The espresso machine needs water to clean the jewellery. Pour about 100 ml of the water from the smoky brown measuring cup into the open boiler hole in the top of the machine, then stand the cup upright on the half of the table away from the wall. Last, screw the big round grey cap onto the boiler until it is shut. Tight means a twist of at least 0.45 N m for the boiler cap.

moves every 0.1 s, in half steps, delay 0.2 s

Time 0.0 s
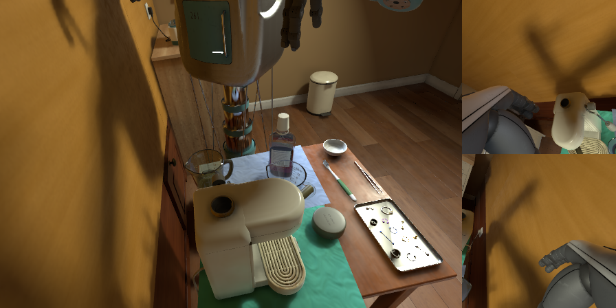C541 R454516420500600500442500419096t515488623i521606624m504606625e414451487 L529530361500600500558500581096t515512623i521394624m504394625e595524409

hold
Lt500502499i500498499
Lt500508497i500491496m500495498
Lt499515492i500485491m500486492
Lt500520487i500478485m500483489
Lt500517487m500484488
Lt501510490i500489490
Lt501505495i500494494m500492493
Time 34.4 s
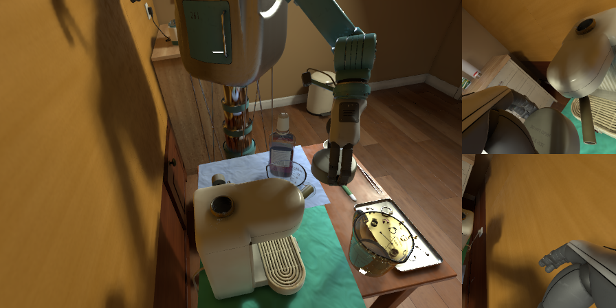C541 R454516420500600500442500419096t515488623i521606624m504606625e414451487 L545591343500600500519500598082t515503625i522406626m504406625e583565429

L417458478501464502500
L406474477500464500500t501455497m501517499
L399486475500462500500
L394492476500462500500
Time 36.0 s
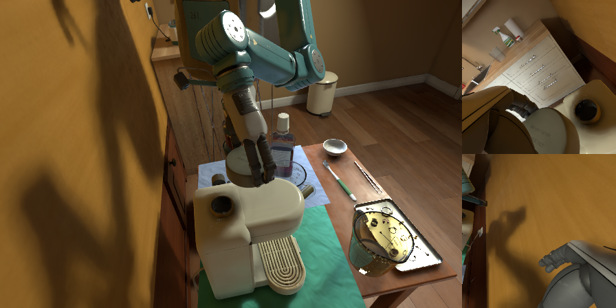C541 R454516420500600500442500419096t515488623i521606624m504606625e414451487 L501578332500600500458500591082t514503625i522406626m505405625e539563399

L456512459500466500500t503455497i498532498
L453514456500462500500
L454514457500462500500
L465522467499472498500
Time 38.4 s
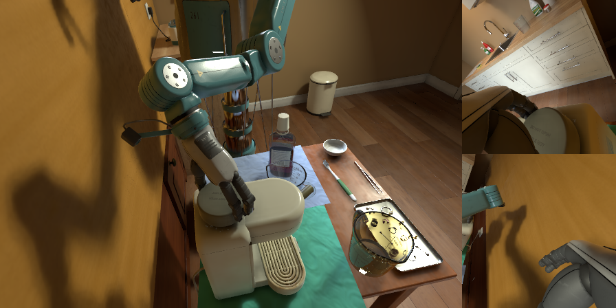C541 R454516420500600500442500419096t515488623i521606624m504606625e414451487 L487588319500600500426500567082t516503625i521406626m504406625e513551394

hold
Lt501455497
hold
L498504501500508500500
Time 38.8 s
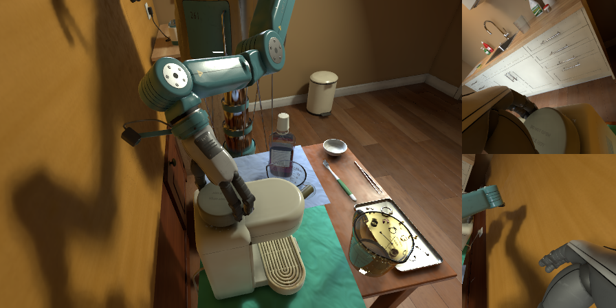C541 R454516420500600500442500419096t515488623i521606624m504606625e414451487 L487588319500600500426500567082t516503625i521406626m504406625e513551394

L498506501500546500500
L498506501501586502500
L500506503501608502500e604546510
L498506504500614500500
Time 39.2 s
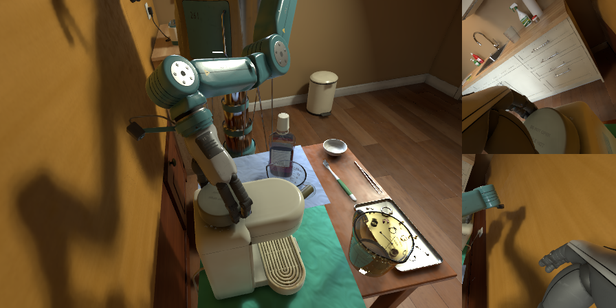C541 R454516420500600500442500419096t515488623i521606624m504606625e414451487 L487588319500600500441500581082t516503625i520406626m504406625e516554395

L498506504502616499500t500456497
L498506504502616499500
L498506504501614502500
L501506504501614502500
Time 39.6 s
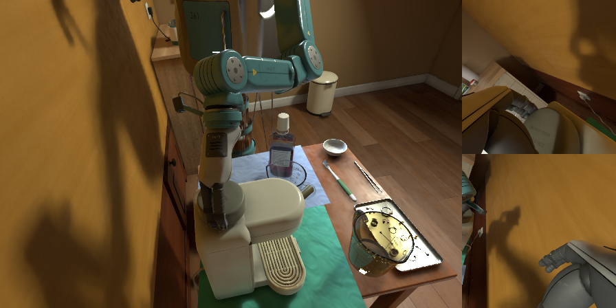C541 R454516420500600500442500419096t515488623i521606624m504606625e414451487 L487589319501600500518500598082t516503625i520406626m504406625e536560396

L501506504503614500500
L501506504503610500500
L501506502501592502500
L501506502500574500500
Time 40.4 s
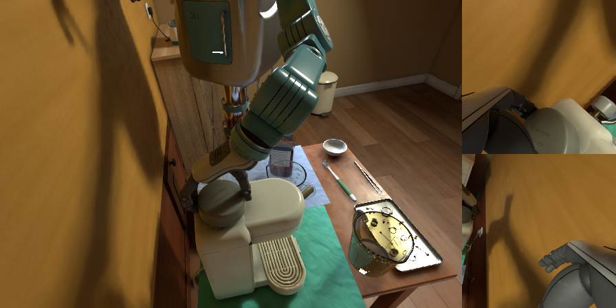C541 R454516420500600500442500419096t515488623i521606624m504606625e414451487 L487589320500600500600500506082t515503625i520406626m504406625e536543385

L500504503502504499500
hold
hold
L500504503500500500500t500460498i499529499m502516499
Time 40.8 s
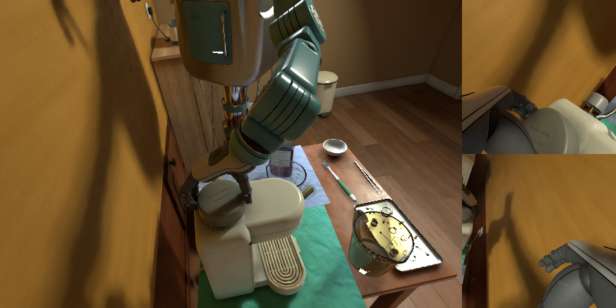C541 R454516420500600500442500419096t515488623i521606624m504606625e414451487 L487589320500600500600500497082t515503625i520406626m504406625e531537383

L500506503500498500500t500482502i500513501m501507500
Lt501500500i500499500m500499500
L498504501502498499500t501501500
L500504500502498499500t501501500i500498500m500498500
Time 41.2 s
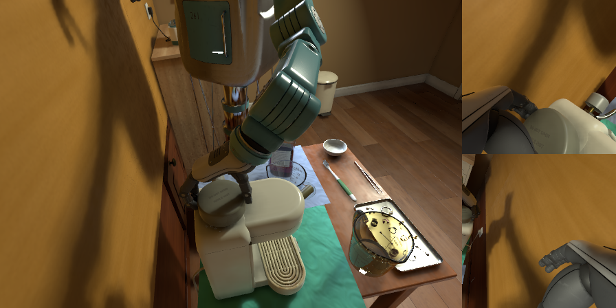C541 R454516420500600500442500419096t515488623i521606624m504606625e414451487 L487589320499600499600501498083t514504624i521406626m504406626e532538384

L500504500500492500500t501501500i500498500m500498500
L500504500500470500500t501502500i500496500m500496500
L500502500500448500500t501509498i500489498m500489499
L501500502500436500500t501510497i500490498m500489499
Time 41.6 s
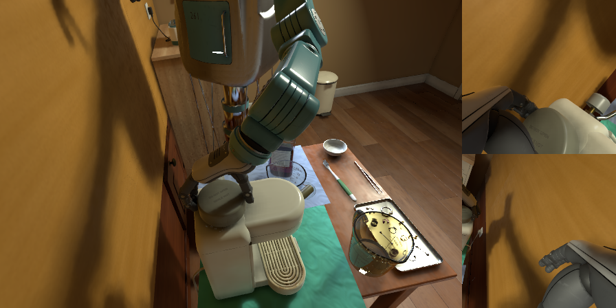C541 R454516420500600500442500419096t515488623i521606624m504606625e414451487 L487589320500600500600500503089t514507624i521403626m504403625e532539384

L500500500500420500500t502509497i500493498m500492499
L500500500500402500500t501502499i500498499
L499498498498392501500t500498501
L499498498500390503500
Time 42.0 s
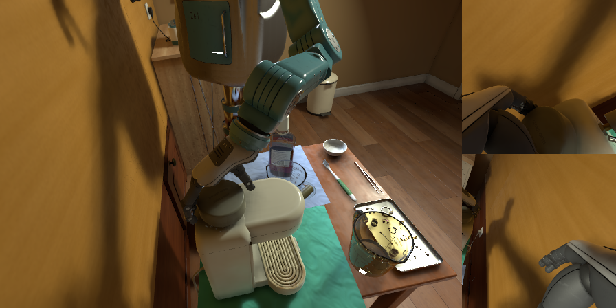C541 R454516420500600500442500419096t515488623i521606624m504606625e414451487 L487590320501600500585499552096t516517621i521392623m504392625e544551390

L497498497500388503500
L499500496500388500500t500499500
L500500497500388500500
L500500497500388500500
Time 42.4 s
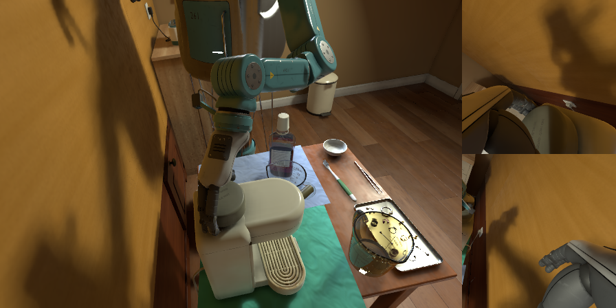C541 R454516420500600500442500419096t515488623i521606624m504606625e414451487 L487589320500600500513500599096t515514622i521392623m504392624e540559395

L499498498500388497500
L499498498500390497500
L498498501500420497500
L500500503500464497500
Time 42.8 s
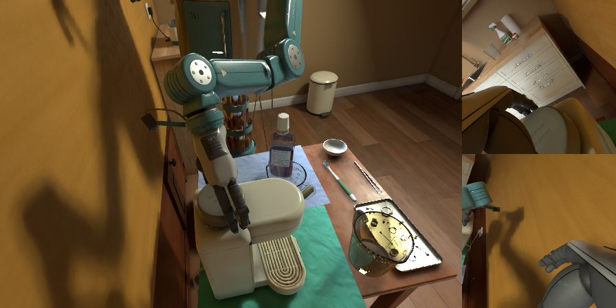C541 R454516420500600500442500419096t515488623i521606624m504606625e414451487 L488589319499600500437500578096t515514622i521392623m504392624e519554394

L501500502
L500500500500500500500
hold
Lt500497502i500504502m500504501
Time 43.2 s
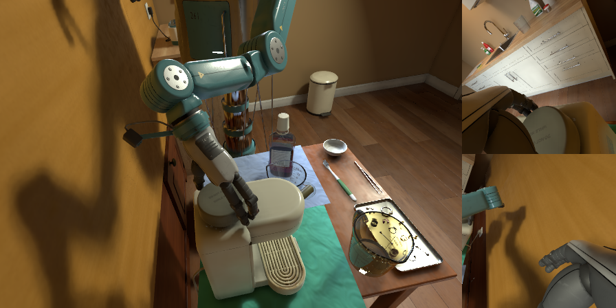C541 R454516420500600500442500419096t515488623i521606624m504606625e414451487 L488589319500600500426501567096t515514622i521392623m504392624e514551394

Lt500491503i500509503m500510501
L500500500500502500500t500489502i500512502m500512501
L500500500500504500500t500490501m500512500
Lt500501500i500501501m500499500
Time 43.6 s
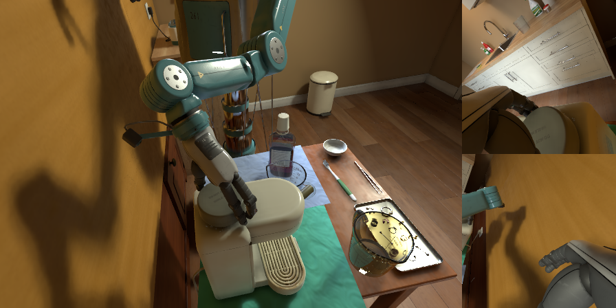C541 R454516420500600500442500419096t515488623i521606624m504606625e414451487 L487589319500600500426500567096t515510624i521397625m504398625e514551394

L500500500500502500500t500486503i500510503m500502501
L500500500501516502500t500467502i500523503m500508500
L500502500501556502500t501455500i499533502m500514500
L501504502503592500500i499532502
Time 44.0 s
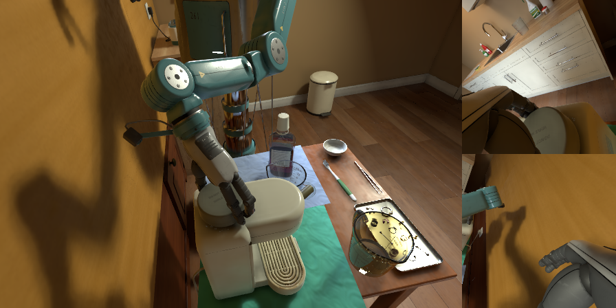C541 R454516420500600500442500419096t515488623i521606624m504606625e414451487 L488589319500600500430500571090t516507625i521400626m504405626e516552394

L500504503502610499500i499531502m501509500
L500506503502612499500i499530502e603516505
L501506504503612500500i499530502
L503506503504614502500
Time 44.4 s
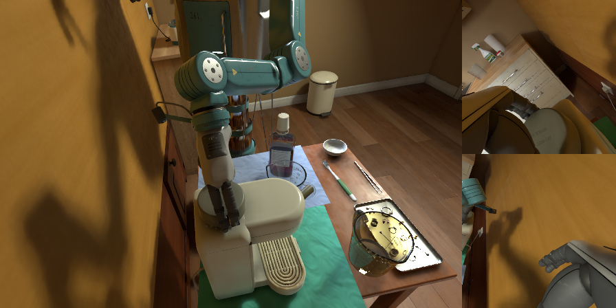C541 R454516420500600500442500419096t515488623i521606624m504606625e414451487 L487589319501600499484501599087t516506625i522401626m504407626e529559395

L503506503504614502500
L504506502503612500500
L504506502502608499500
L504506499502602499500
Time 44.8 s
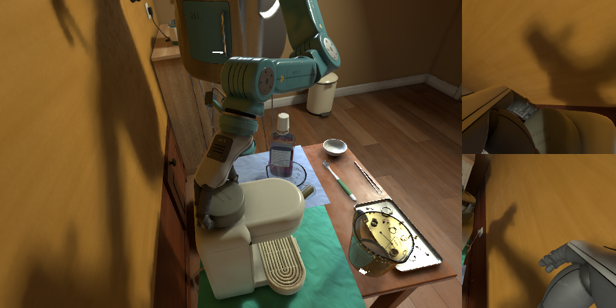C541 R454516420500600500442500419096t515488623i521606624m504606625e414451487 L487589319500600499560501580087t516505625i522401626m504407626e545556394

L504506499502580499500
L504506499502560499500
L506506498503548497500
L505506496502546496500
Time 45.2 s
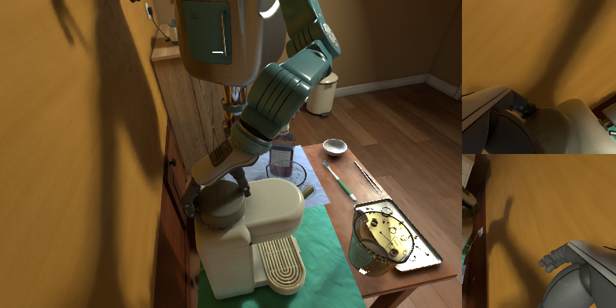C541 R454516420500600500442500419096t515488623i521606624m504606625e414451487 L487589319499600499596501528087t516506625i522401626m505407626e542548388

L504506499500540497500
L504506499500524497500
L504506499500510497500
hold
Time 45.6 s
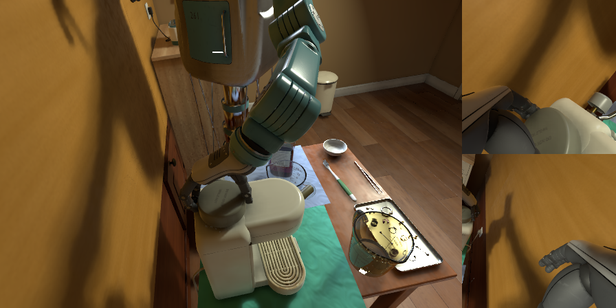C541 R454516420500600500442500419096t515488623i521606624m504606625e414451487 L487589319499600500600501499087t517506625i522401626m505407626e531537383

hold
L503506497500498497500t499472502i498519503m500505500
Lt500494501i500504501m500501500
L504506499500496497500t500501500i500499500m500499500
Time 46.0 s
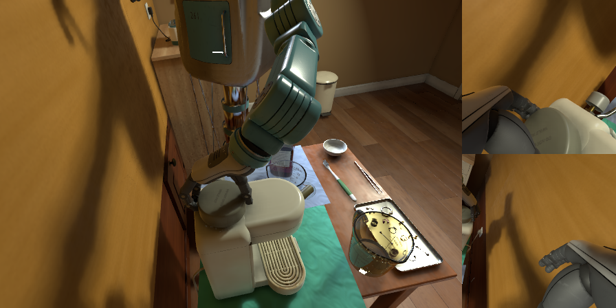C541 R454516420500600500442500419096t515488623i521606624m504606625e414451487 L487589320499600500600501496087t517506625i522401626m505407626e529534383

Lt500501500i500498499m500498500
L506504498502496499500t500501500i500497499m500498500
L503504497502492499500t501501500i500497499m500498500
L503506497500474497500t500505499i499491496m500491500
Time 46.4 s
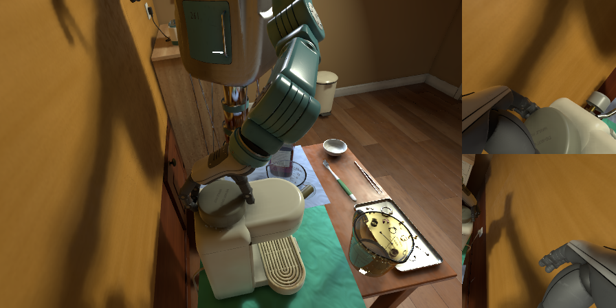C541 R454516420500600500442500419096t515488623i521606624m504606625e414451487 L487589319499600500600501498092t516509624i523399626m505405626e530536383

L504506499500456497500t500506498i498486493m500487499
L503504500500446500500t499505498i498485492
L500500500500440503500t499502499i498486491m499494498
L498500501500424500500t499500500i500497497
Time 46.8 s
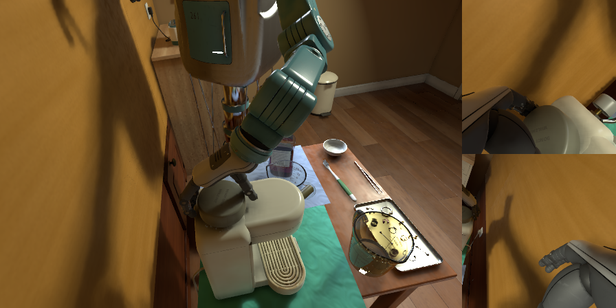C541 R454516420500600500442500419096t515488623i521606624m504606625e414451487 L488590319501600500598499520096t516514622i522391623m505395626e536543385

L501500502500406500500i500504501
L498500501498396501500t500499500i500508504
L499498498500390503500i500507504
L497498500501388502500
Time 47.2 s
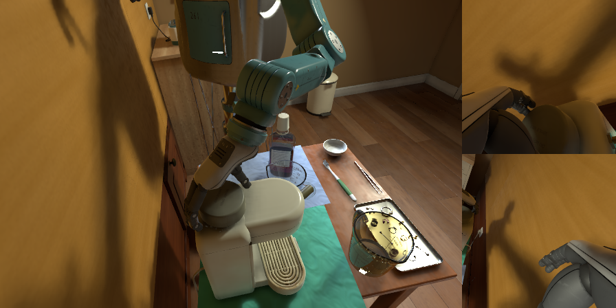C541 R454516420500600500442500419096t515488623i521606624m504606625e414451487 L488590319501600500564499577096t515515622i521388620m504391624e547554393

L497500500500388500500
L499500498499388498500
L500500500500388500500
L498498501500388500500
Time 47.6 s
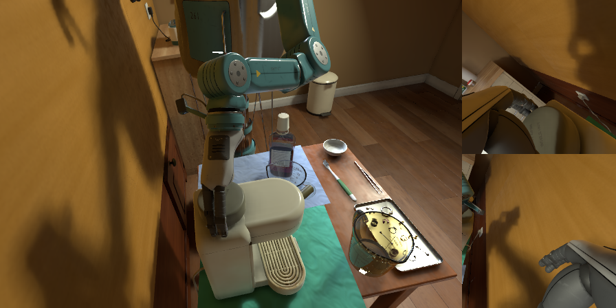C541 R454516420500600500442500419096t515488623i521606624m504606625e414451487 L488590319500600500499500600096t515514622i521392623m504391624e540558395

L498500501502392499500
L498498501500428497500
L498498504
hold
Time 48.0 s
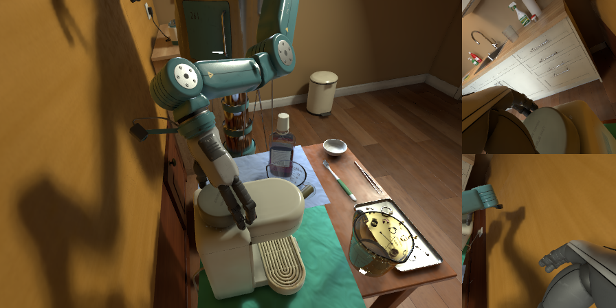C541 R454516420500600500442500419096t515488623i521606624m504606625e414451487 L488590319499600500430499571096t515514622i521392623m504391624e519554394

L501502502502500499500
hold
L497500500
hold
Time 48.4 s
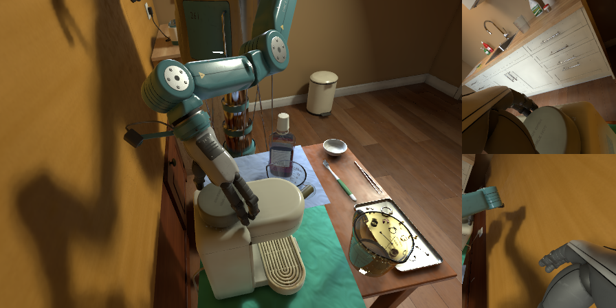C541 R454516420500600500442500419096t515488623i521606624m504606625e414451487 L488590319500600500426500567096t515514622i521392623m504391624e515551393

Lt500497502i500504502m500505501
L500500500500502500500t500492502i500509502m500511501
Lt500489502i500511502m500512501
L502500499500502500500t500488501m500511500
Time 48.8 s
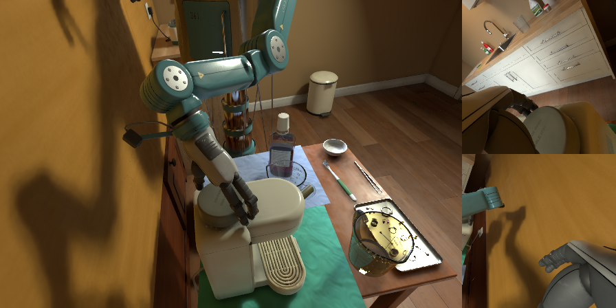C541 R454516420500600500442500419096t515488623i521606624m504606625e414451487 L487589319500600500426500567096t515514622i521394624m504394625e515551393

L502502499500504500500t500498501i500500501m500505500
Lt500489504i500506501m500502500
L505502496500522500500t500488505
L503504497500564500500i500509501m501501500
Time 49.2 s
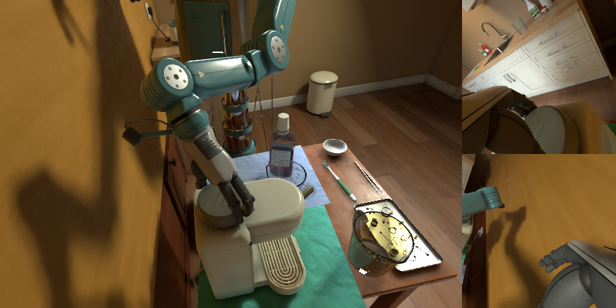C541 R454516420500600500442500419096t515488623i521606624m504606625e414451487 L487589320500600500427500569096t515513621i521398625m503402625e515551393

L503504497500596500500i500505501
L504504499500610500500m501502500e607528507
L502504499500614500500t499493501i500505501
L502504499500614500500
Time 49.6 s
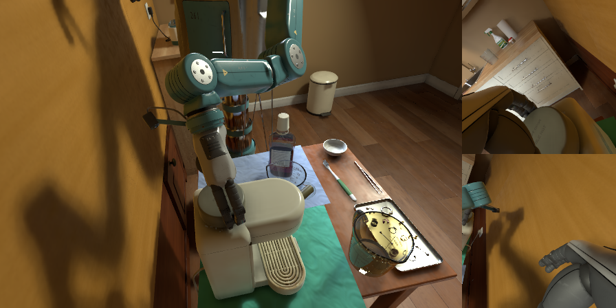C541 R454516420500600500442500419096t515488623i521606624m504606625e414451487 L487589319500600500477500597090t516507624i521403625m504403625e531558395

L502504499501612502500t498496501m500502500
L503504500503612500500t498494501i501507501m500505500
L503504500501612502500t498492501i501508501
L502504499501610502500t498490502
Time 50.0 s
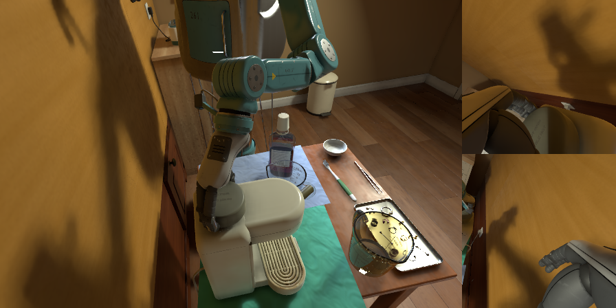C541 R454516420500600500442500419096t515488623i521606624m504606625e414451487 L487590319500600500546500589089t516507624i521403625m504404625e544557394

L503504497500598500500t498490502i500509501
L502504499500576500500
L502504499500556500500t497487502i499510501m500505501
L502504499500548500500
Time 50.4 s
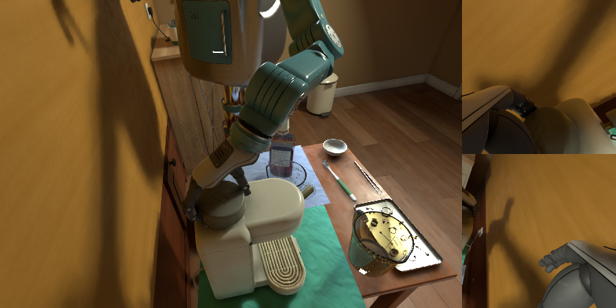C541 R454516420500600500442500419096t515488623i521606624m504606625e414451487 L487590319500600500593500536087t516506625i522404625m504405625e544549389

L503504497500546500500t497485502i500511501m500506500
L502504499502538499500
L502504499502522499500t497484502i500513501m500507500
hold
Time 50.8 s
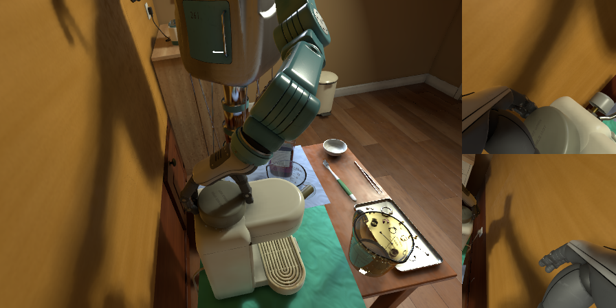C541 R454516420500600500442500419096t515488623i521606624m504606625e414451487 L487590319500600500600500503085t516505625i522405625m504405625e534539384

Lt497482502i499514501m500507500
hold
Lt498483502i499513501
Lt499493501i500505501m500503500
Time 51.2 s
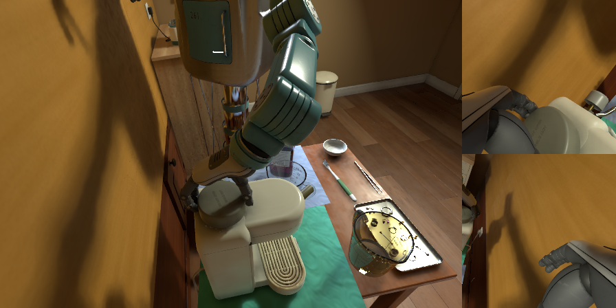C541 R454516420500600500442500419096t515488623i521606624m504606625e414451487 L487590319500600500600500497085t516505625i522405625m504405625e528533382

L502504499500498500500t500501500i500499500m500499500
Lt500502500i500499500
L502504499500498500500t500502500i500498500m500498500
L500502500500496500500t500501500i500498500m500498500
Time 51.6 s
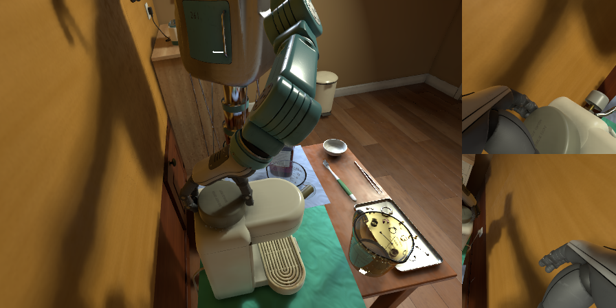C541 R454516420500600500442500419096t515488623i521606624m504606625e414451487 L487590319500600500600500498088t516506624i522403625m505404625e529534383

L500504500500494500500t500501499i500496500m500495500
L502504499500480500500t499507497i499489498m500489499
L502502499502462499500t499508496i499491498
L501500502500450500500t499507497i499495498
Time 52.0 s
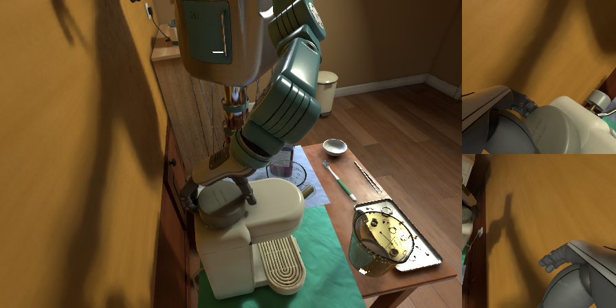C541 R454516420500600500442500419096t515488623i521606624m504606625e414451487 L487590319500600500600500501095t516510624i522399625m505401625e531536383

L500500503498446501500t500501500e547556529
L498500501500430500500t500498501
L500500500501410502500e534552534
L500500500501398502500t500498501
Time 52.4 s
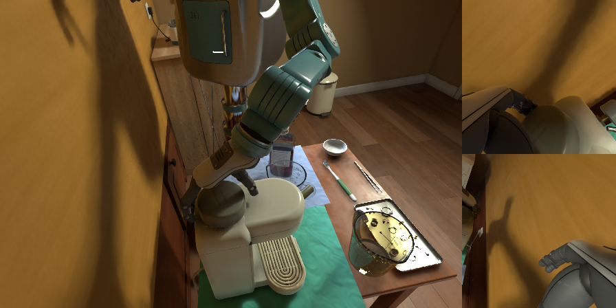C541 R454516420500600500442500419096t515488623i521606624m504606625e414451487 L488590319501600500590499544096t515516621i521393623m505392624e543550390

L498498501498392501500
L497498500498388501500
L497500500500388500500
L499500498500388500500
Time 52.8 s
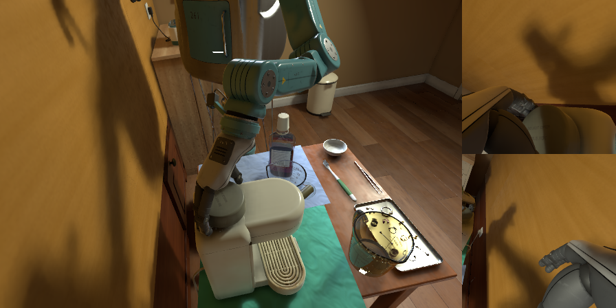C541 R454516420500600500442500419096t515488623i521606624m504606625e414451487 L488590319500600500544500590096t515515622i521392623m505392624e545557394

L499498498499388498500
L500500500500388497500
L498500501502388499500
L497498503502416499500
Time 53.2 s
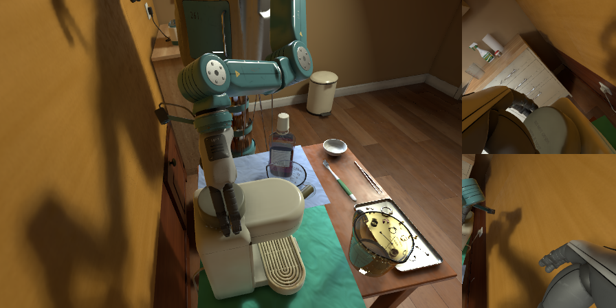C541 R454516420500600500442500419096t515488623i521606624m504606625e414451487 L488590319499600500465500594096t515514622i521392623m505392624e530559396

L498498504500460497500
hold
hold
hold
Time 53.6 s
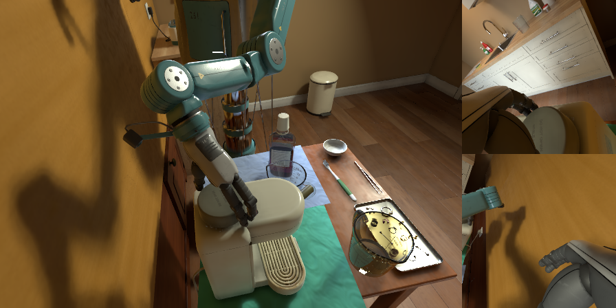C541 R454516420500600500442500419096t515488623i521606624m504606625e414451487 L488590319500600500426500567096t515514622i521392623m505392624e514551394

Lt500496501i500502501m499503501
L499500498500502500500t500490502i500507503m499509501
L499500498500504500500t500488502i500510503m500511501
L500500500i500509501m500512500
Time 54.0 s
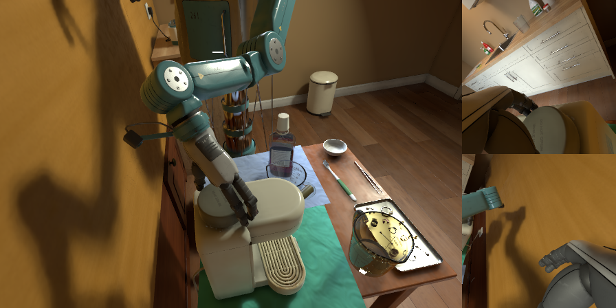C541 R454516420500600500442500419096t515488623i521606624m504606625e414451487 L488590319500600500426500567096t515512623i521393623m504393625e514551394

L500500500500502500500i500504500m500505500
L500500500500510500500t499500500i500498500m500501500
L500500500501546502500t500482502i500508502m500505500
L502502499501584502500t501464500i499522503m501511500
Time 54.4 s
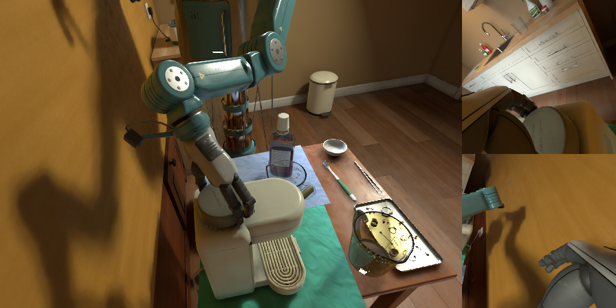C541 R454516420500600500442500419096t515488623i521606624m504606625e414451487 L487590319500600500428500569087t516504624i521402625m504403625e514552394

L503502500500604500500t502450494i499533501m501517499e604540510
L503504500500610500500i499530500
L503504500500610500500t501452494
L503504500500610500500
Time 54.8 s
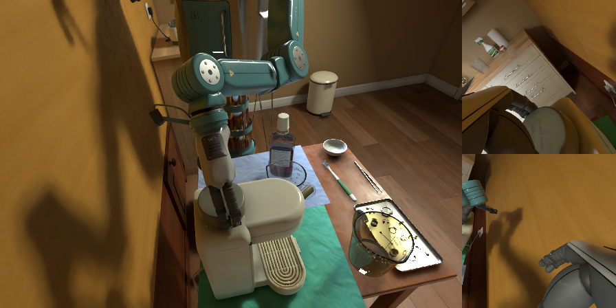C541 R454516420500600500442500419096t515488623i521606624m504606625e414451487 L487590319500600500478500598082t517501625i521404626m504405625e528559396

L503504497500610500500
L503504497501610502500
L503506497501610502500
L502506496501604502500
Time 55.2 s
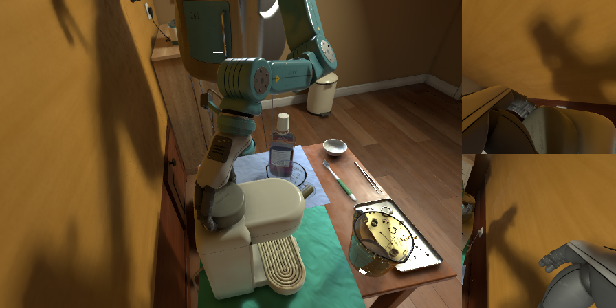C541 R454516420500600500442500419096t515488623i521606624m504606625e414451487 L487590320501600500554499584082t517501625i521404626m504404625e544558395

L502506496501580502500
L500506497501556502500t497453494m501517499
L499506498500542500500
L499506498500538500500t493452493m502516499
